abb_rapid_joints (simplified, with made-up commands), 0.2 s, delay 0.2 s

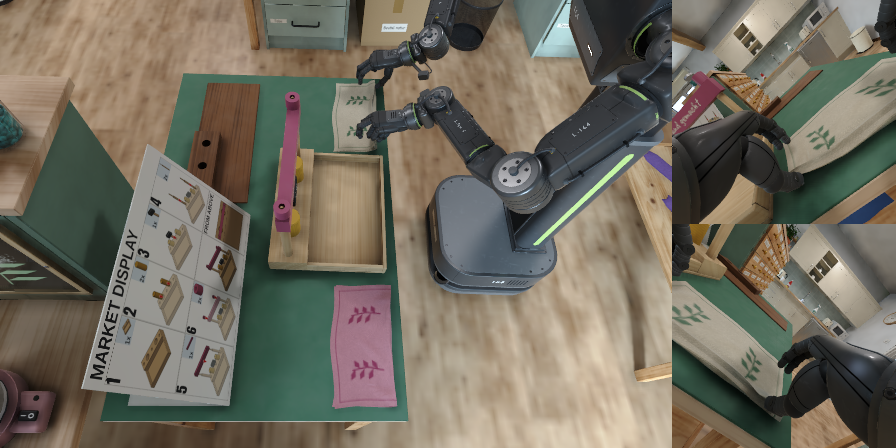R joints 66 39 -110 103 -5 -63 108, 545 -131 795, 35 1 -94, 94 1 35, 40, tips 13 13 104, 20 65 105, 5 65 105, -8 34 54, -18 33 50. L joints 49 30 -88 99 -8 -69 92, 544 63 796, 35 0 -94, -94 -1 -35, 40, tips 12 -13 105, 20 -65 105, 5 -66 105, -8 -34 53, -18 -33 48. Torso joints 729. Base. Camera 649 783 1644, -2 -47 -88, -100 -3 4
T_ROB_R: MoveAbsJ [66.2,38.8,-110.2,103.0,-5.0,-63.1,107.6], v10, fine, tool0;
T_ROB_R: g_MoveTo 39.6;
T_ROB_R: Set_thumb [12.5,13.2,104.3];
T_ROB_R: Set_index [19.8,65.3,105.0];
T_ROB_R: Set_middle [5.3,65.5,105.1];
T_ROB_R: Set_ring [-8.2,34.4,53.9];
T_ROB_R: Set_little [-17.9,33.0,49.6];
T_ROB_L: MoveAbsJ [49.4,29.7,-88.4,98.9,-8.2,-69.5,91.8], v10, fine, tool0;
T_ROB_L: g_MoveTo 40.1;
T_ROB_L: Set_thumb [12.5,-12.9,104.6];
T_ROB_L: Set_index [19.7,-65.4,105.4];
T_ROB_L: Set_middle [5.0,-65.9,104.9];
T_ROB_L: Set_ring [-8.4,-34.0,52.8];
T_ROB_L: Set_little [-18.1,-32.7,48.2];
Set_torso [728.6];
Set_base [0.0,0.0,0.0];

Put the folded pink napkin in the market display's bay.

T_ROB_R: MoveAbsJ [79.2,37.4,-109.0,107.4,24.6,-63.4,93.5], v300, fine, tool0;
T_ROB_R: g_MoveTo 40.3;
T_ROB_R: Set_thumb [12.5,12.4,104.8];
T_ROB_R: Set_index [19.7,65.5,104.9];
T_ROB_R: Set_middle [5.0,66.0,105.6];
T_ROB_R: Set_ring [-8.2,34.5,54.3];
T_ROB_R: Set_little [-17.7,33.3,49.9];
T_ROB_L: MoveAbsJ [58.4,36.2,-82.9,106.5,19.0,-72.2,77.3], v200, fine, tool0;
T_ROB_L: g_MoveTo 40.9;
T_ROB_L: Set_thumb [12.6,-12.6,104.6];
T_ROB_L: Set_index [19.7,-65.3,105.3];
T_ROB_L: Set_middle [5.7,-66.4,105.3];
T_ROB_L: Set_ring [-8.4,-34.0,55.6];
T_ROB_L: Set_little [-18.1,-32.8,49.7];
Set_torso [727.2];
Set_base [0.0,0.2,0.0];
